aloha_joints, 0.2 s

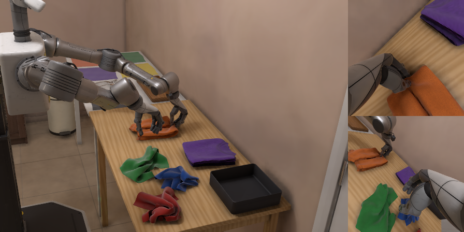R joints 108 106 -136 145 35 -38 71, 472 -360 973, 0 0 -100, 98 22 0, 39, tips 14 23 134, 25 78 135, 7 78 135, -12 79 131. L joints 73 13 -75 64 62 -73 59, 710 -63 812, -37 5 -93, -92 13 38, 0, tips 18 -45 133, 26 -61 136, 6 -59 134, -11 -55 131. Torso joints 698. Base. Camera 19 -1720 1747, 35 83 -44, 93 -37 4
[1.280, 0.235, -1.307, 1.117, 1.088, -1.272, 1.029, 0.00, 0.018, -0.045, 0.133, 0.026, -0.061, 0.136, 0.006, -0.059, 0.134, -0.011, -0.055, 0.131, 1.885, 1.850, -2.371, 2.523, 0.618, -0.660, 1.239, 0.38, 0.014, 0.023, 0.134, 0.025, 0.078, 0.135, 0.007, 0.078, 0.135, -0.012, 0.079, 0.131, 0.698, 0.000, 0.000, 0.000]

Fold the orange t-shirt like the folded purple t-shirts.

[1.288, 0.201, -1.308, 1.035, 1.095, -1.247, 0.989, 0.00, 0.019, -0.061, 0.126, 0.023, -0.050, 0.131, 0.006, -0.055, 0.132, -0.011, -0.056, 0.131, 1.885, 1.850, -2.371, 2.523, 0.619, -0.659, 1.239, 0.38, 0.014, 0.023, 0.134, 0.025, 0.078, 0.135, 0.006, 0.077, 0.135, -0.012, 0.079, 0.131, 0.698, 0.000, 0.000, 0.000]
